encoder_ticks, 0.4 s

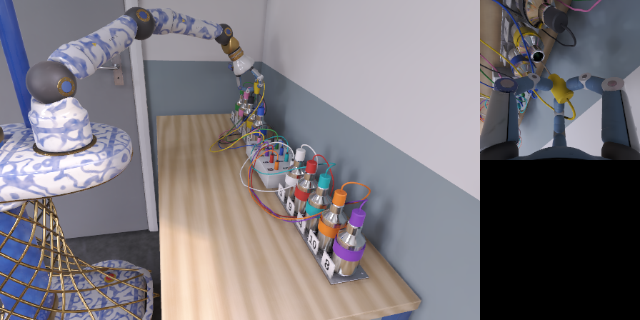R joints -50 63 -43 50 17 47 34, 725 328 233, 59 -8 -80, 80 -7 60, 25, tips 0 -21 132, 18 9 132, -19 9 132. Torso joints 558. Base. Camera 319 -874 559, 25 85 -47, 97 -25 6
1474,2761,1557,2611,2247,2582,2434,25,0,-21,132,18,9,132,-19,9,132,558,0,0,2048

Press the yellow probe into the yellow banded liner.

1472,2779,1564,2634,2250,2544,2441,11,0,-14,129,6,4,126,-7,4,126,558,0,0,2048
